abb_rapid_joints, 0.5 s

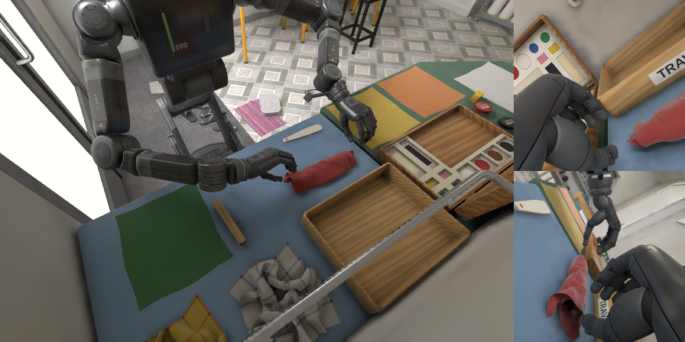R joints 44 22 -48 85 99 -48 -85, 508 49 70, 36 54 -76, -23 84 49, 25, tips 15 27 124, 21 67 125, 4 67 125, -13 68 122, -27 69 109. L joints 25 66 -46 114 -10 -40 81, 525 325 64, 54 0 -84, -84 -1 -54, 30, tips 15 -24 125, 21 -69 126, 4 -69 126, -13 -70 122, -27 -72 109. Torso joints 266. Base. Camera 824 -219 663, -50 28 -82, 52 85 -2
T_ROB_R: MoveAbsJ [44.4,22.3,-48.1,84.8,98.9,-47.7,-85.5], vmax, fine, tool0;
T_ROB_R: g_MoveTo 25.2;
T_ROB_R: Set_thumb [15.0,26.6,124.2];
T_ROB_R: Set_index [20.8,67.0,125.5];
T_ROB_R: Set_middle [3.9,66.6,125.2];
T_ROB_R: Set_ring [-12.6,67.7,121.7];
T_ROB_R: Set_little [-27.4,69.2,109.4];
T_ROB_L: MoveAbsJ [24.8,66.1,-45.6,114.1,-9.9,-40.4,81.3], vmax, fine, tool0;
T_ROB_L: g_MoveTo 30.2;
T_ROB_L: Set_thumb [15.3,-24.1,124.6];
T_ROB_L: Set_index [20.9,-69.3,125.7];
T_ROB_L: Set_middle [3.6,-69.1,125.7];
T_ROB_L: Set_ring [-12.5,-70.1,121.7];
T_ROB_L: Set_little [-27.5,-72.0,109.4];
Set_torso [266.4];
Set_base [0.0,0.0,0.0];

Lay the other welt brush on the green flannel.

T_ROB_R: MoveAbsJ [46.0,24.0,-47.4,85.1,100.9,-50.9,-80.4], vmax, fine, tool0;
T_ROB_R: g_MoveTo 25.0;
T_ROB_R: Set_thumb [15.2,26.4,124.4];
T_ROB_R: Set_index [20.8,66.9,125.2];
T_ROB_R: Set_middle [3.9,66.8,125.1];
T_ROB_R: Set_little [-27.5,69.1,109.5];
T_ROB_L: MoveAbsJ [29.8,70.0,-47.4,117.7,2.8,-43.3,74.9], vmax, fine, tool0;
T_ROB_L: Set_index [20.8,-69.4,125.7];
T_ROB_L: Set_middle [3.6,-68.4,125.6];
T_ROB_L: Set_ring [-12.5,-69.7,121.9];
T_ROB_L: Set_little [-27.4,-72.2,109.4];
Set_base [0.2,-0.2,0.0];
